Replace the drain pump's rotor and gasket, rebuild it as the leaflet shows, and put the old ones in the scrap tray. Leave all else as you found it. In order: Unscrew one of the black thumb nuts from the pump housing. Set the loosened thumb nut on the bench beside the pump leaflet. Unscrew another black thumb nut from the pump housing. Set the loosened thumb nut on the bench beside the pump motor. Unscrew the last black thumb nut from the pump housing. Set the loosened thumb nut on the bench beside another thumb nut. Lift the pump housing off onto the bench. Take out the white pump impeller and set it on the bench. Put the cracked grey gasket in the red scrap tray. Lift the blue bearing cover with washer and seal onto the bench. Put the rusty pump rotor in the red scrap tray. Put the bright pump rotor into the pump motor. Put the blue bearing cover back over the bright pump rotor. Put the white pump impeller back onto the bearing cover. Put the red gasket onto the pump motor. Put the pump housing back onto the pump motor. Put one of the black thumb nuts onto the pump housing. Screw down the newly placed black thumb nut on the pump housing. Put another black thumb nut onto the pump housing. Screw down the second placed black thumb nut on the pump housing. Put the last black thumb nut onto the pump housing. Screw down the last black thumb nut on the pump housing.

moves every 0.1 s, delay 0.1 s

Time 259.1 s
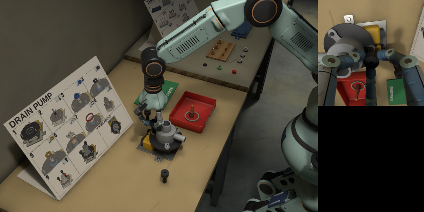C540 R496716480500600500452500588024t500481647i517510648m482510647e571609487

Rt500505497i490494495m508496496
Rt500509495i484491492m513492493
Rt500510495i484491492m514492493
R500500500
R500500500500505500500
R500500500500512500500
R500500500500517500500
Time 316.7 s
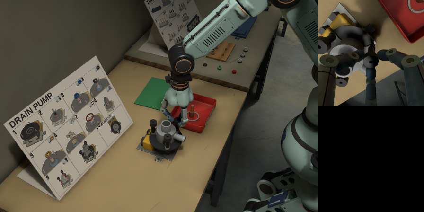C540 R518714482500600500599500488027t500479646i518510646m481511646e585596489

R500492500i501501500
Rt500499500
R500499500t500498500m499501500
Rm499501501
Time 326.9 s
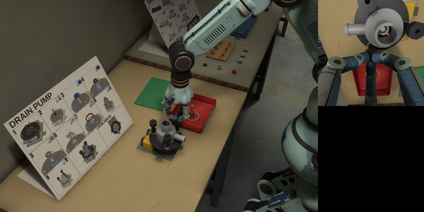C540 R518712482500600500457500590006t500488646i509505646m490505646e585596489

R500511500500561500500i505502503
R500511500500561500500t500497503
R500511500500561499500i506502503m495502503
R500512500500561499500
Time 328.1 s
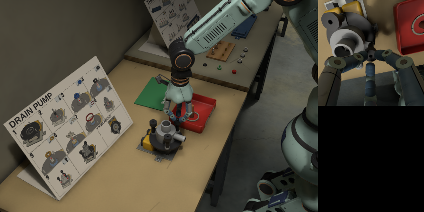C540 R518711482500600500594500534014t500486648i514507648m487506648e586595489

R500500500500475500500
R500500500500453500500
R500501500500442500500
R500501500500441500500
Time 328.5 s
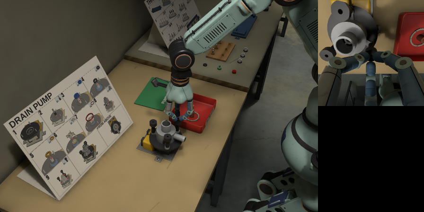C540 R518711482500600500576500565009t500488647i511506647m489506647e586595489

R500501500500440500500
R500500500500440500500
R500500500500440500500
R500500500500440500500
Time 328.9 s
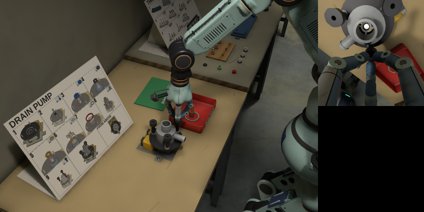C540 R518711482500600500497500600009t500488647i511506647m489506647e586595489

R500501500501441500500
R500501500501440500500
R500500500500441499500
R500500500500440499500
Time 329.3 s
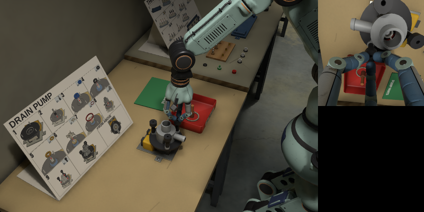C540 R518711482500600501414499551009t500488647i511506647m489506647e586595489

R500500500500440499500
R500500500500440500500
R500501500500441500500
R500501500500440500500
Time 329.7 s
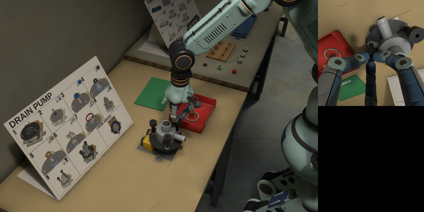C540 R518711482500600501403500475009t500488647i511506647m489506647e586595489

R500500500500440499500
R500500500500440499500
R500500500500440500500
R500500500500440500500
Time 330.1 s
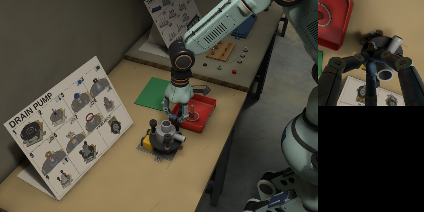C540 R518711482500600500458500409009t500488647i511506647m489506647e586595489

R500500500500440500500
R500501500500440500500
R500501500500440500500
R500500500500440500500
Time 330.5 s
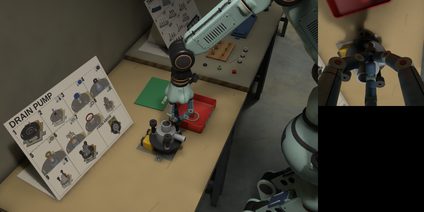C540 R518711482500600500545500411009t500488647i511506647m489506647e586595489

R500500500500440500500
R500501500500444500500
R500507500500465500500
R500512500500492500500
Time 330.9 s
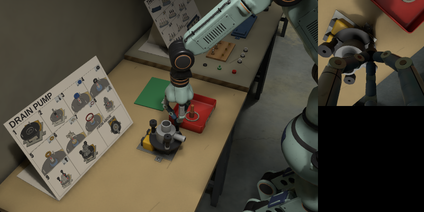C540 R518711482500600500598500478009t500488647i511506647m489506647e586595489

R500512500500523500500
R500512500500547500500i499500501
R500511500500559500500t500501499
R500511500500561500500
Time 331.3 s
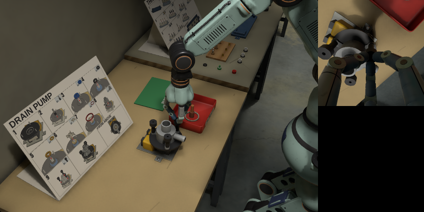C540 R518712482499600499584500445009t500487647i511506646m490505646e585595489

R500511500500561499500t500502499m501501501
R500511500500561499500
R500511500500560500500m501502502
R500511500500561500500t500503499i499501502
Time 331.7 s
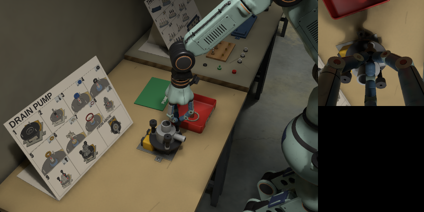C540 R518712482499600499521500402009t500487647i511505646m490505646e585595489

R500511500500561499500
R501511500500561499500t500504499i498502502m500503502
R501512500500561499500
R501512500500561499500t500504498i499503502
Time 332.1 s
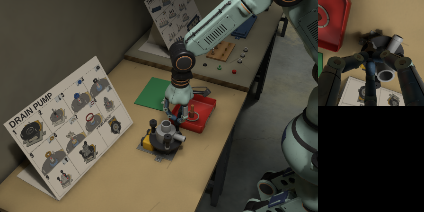C540 R518712482499600500436499423008t500487647i510505646m490505646e586595489

R501512500500562499500t500504498
R501512500500561499500t500505498m501504501
R501512500500561499500t500505498i499503502
R501512500499561499500
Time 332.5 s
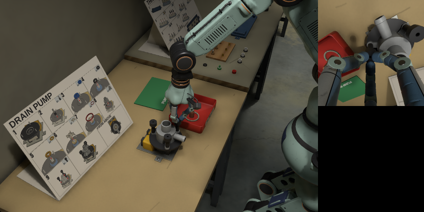C540 R518712482499600501400499501008t500487647i510505647m489505647e586595489

R500512500499561499500i500503501
R500512500500561499500t500505497
R500512500500562499500i500504501
R500512500499562499500m502503501
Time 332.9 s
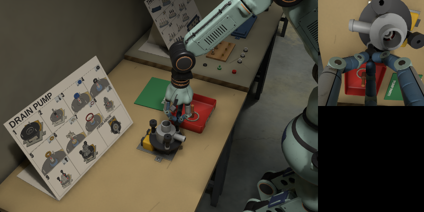C540 R518712482499600501438499579008t500488647i510505646m489506646e585595489

R500512500499561499500
R500512500499561499500i500503502
R500512500499561500500
R501512500500562500500t500502499
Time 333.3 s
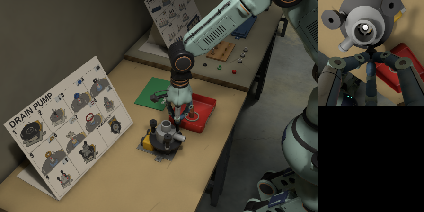C540 R518712482500600500523500597007t500490646i510506646m489507646e585596489

R501512500500561500500t500497502
R500511500499557499500m502502502
R500504500499536499500i501504502
R500498499500514500500
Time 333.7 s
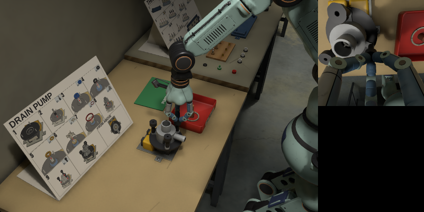C540 R518712482500600500589500545007t500490646i510505646m490506646e585595489

R500497500t500499500
R501498500500501500500i500501500m499500500
R501499500i500498499m499498499
Ri500497498
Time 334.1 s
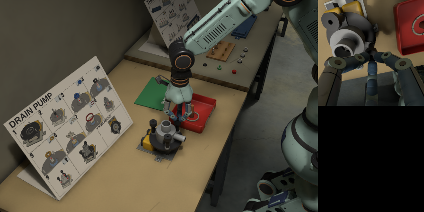C540 R518711482500600500594500534009t500489646i510509648m491508648e586595489

R500500500500496500500
R500500500500475500500m499499499
R500500500500453500500
R500501500500443500500
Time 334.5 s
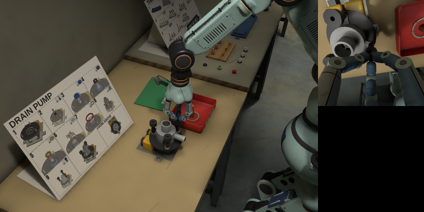C540 R518711482500600500588500548008t500488646i510506646m490506647e586595489

R500501500500440500500
R500500500500439500500
R500500500500440500500
R500501500500440499500
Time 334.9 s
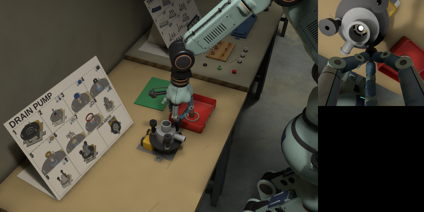C540 R518711482500600500520500598008t500488646i510506646m490505646e586595489

R500501500500441499500
R500500500500440500500
R500500500500441500500
R500500500500441500500
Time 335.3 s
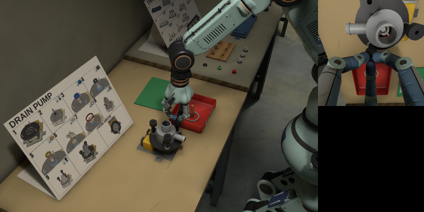C540 R518711482500600501435500576008t500488646i510506646m490505646e586595489

R500501500500440500500
R500501500500440500500
R500500500500441499500
R500500500500441499500
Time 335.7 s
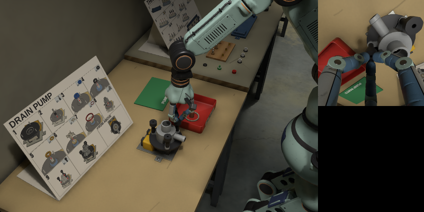C540 R518711482500600500400500497008t500488646i510506646m490505646e586595489

R500500500500439500500
R500500500500439500500
R500500500500441500500
R500501500500441500500
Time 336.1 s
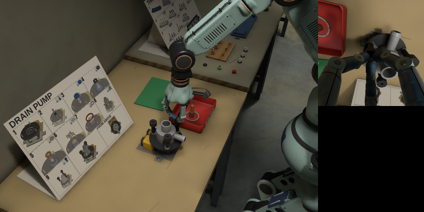C540 R518711482500600500440500420008t500488646i510506646m490505646e586595489

R500501500500440500500
R500500500501440500500
R500500500501441500500
R500500500500440500500
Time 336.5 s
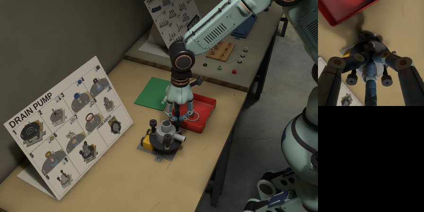C540 R518711482500600500525500403008t500488646i510506646m490505646e586595489

R500500500500440500500
R500500500500440500500
R500502500500444500500
R500508500500465500500
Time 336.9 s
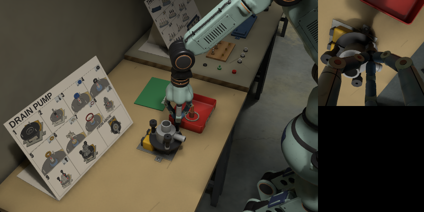C540 R518711482500600500591500459008t500488646i510506646m490505646e586595489

R500512500500491500500
R501511500500523500500i500500501
R501511500500548499500
R501511500500559499500t500499501
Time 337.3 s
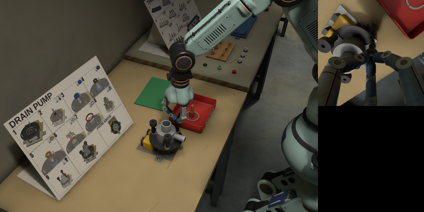C540 R518712482499600500594501465007t500489646i510506646m490505646e585595489

R501511500500561499500m500501501
R501511500499561499500
R500511499499561499500i500500502m500501502
R500511499500561499500t500499502
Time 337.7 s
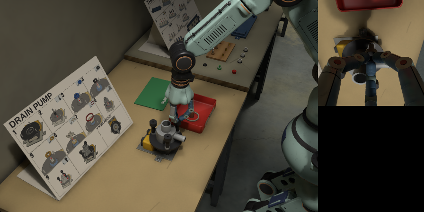C540 R518712482499600500542500409007t500489646i510506646m490505646e585595489

R501511499500561499500m499501502
R501512500499562500500
R501512500499561500500
R500512499500561499500m498502501
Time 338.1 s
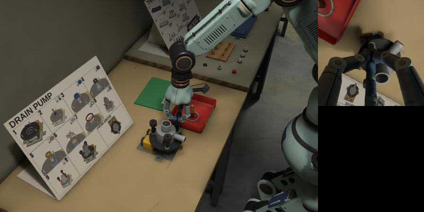C540 R518712483499600500455500411007t500489647i510505647m491505647e586595489

R500512499500562499500
R500512499499562500500
R500512499499561500500
R500512499500561500500t500498501i501501501
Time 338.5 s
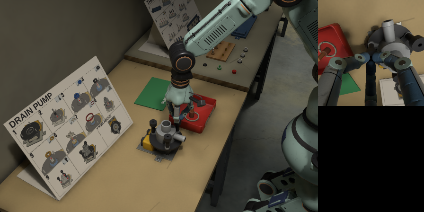C540 R518712482500600501402500479007t500489647i510506647m490505647e585595489

R499512499500561500500m498502501
R499512500500561500500
R499512500500561500500m498503501
R500512500500562500500
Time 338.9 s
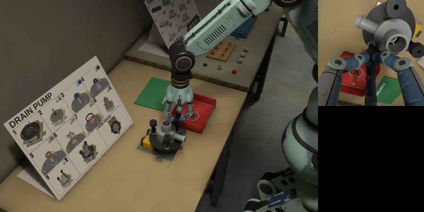C540 R518712482500600500422500563007t500489646i510506646m490505646e585596489

R500512500500561500500
R500512500500561500500i502500502
R500512500500561499500
R500512500500561499500t500497502
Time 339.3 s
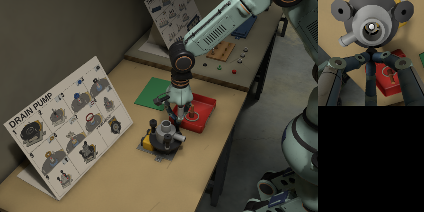C540 R518712482500600500501500600007t500489646i509506646m490506646e585595489

R500512500500562499500m498503502
R500512500500561499500
R500511500500557499500t500496502
R501504500500536499500i503500502
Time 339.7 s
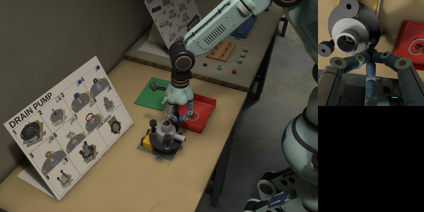C540 R518712482499600499579501562007t500489646i509506646m490506646e585595489

R501497500500514499500
R500496500
Rt500500499i500501500m500499500
Rt500502499i499500499m501498499
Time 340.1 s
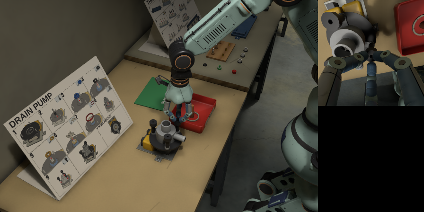C540 R518711482500600500594500534012t500486648i512506648m488508648e586595489

Rt500502499
R500500500500497500500t500502499i499500499
R500500500500477500500
R500501500500456500500
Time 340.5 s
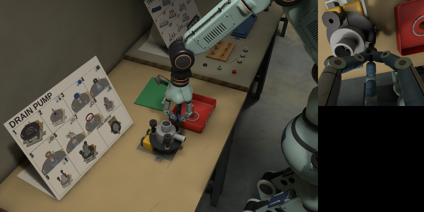C540 R518711482500600500588500547009t500488647i510506647m489506647e586595489

R500501500500447500500
R500500500500445500500
R500500500500445500500
R500501500500445500500
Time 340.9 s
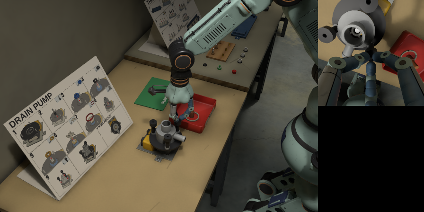C540 R518711482500600500537500593008t500489646i510506647m489506647e586595489

R500501500500444500500
R500500500500444500500
R500500500500445500500
R500500500500445500500
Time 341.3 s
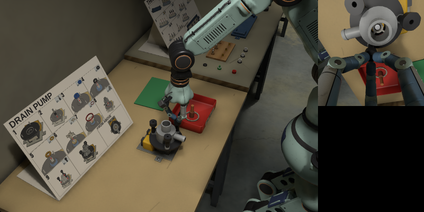C540 R518711482500600500456500590008t500489646i510506647m489506647e586595489

R500501500500445499500
R500501500501444499500
R500500500500445500500
R500500500500445500500
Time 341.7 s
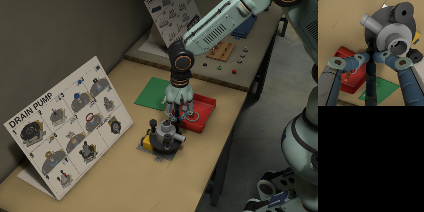C540 R518711482500600501404500528008t500489646i510506647m489506647e586595489

R500500500500445500500
R500501499500444500500
R500500500500444500500
R500500500500445499500
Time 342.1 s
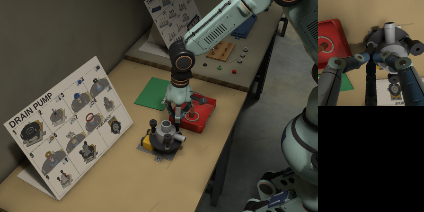C540 R518712482499600500415500448008t500489646i510506647m489506647e586595489

R500500500500445499500
R500501500500445500500
R500501500500445500500
R500500500500445500500
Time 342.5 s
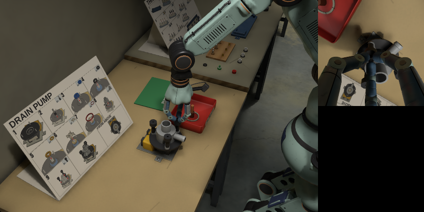C540 R518712482500600500491500400008t500489646i510506647m489506647e586595489

R500500500500445500500
R500500500500444500500
R500500500500445500500
R500501500500448500500
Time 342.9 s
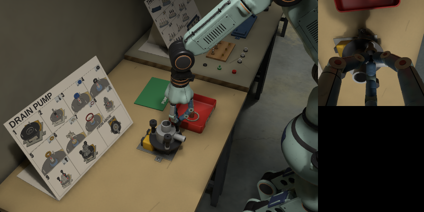C540 R518712482500600500559500419008t500489646i510506647m489506647e586595489

R500507500500467500500
R500513500500492500500
R501512500500521500500
R501512500500543500500
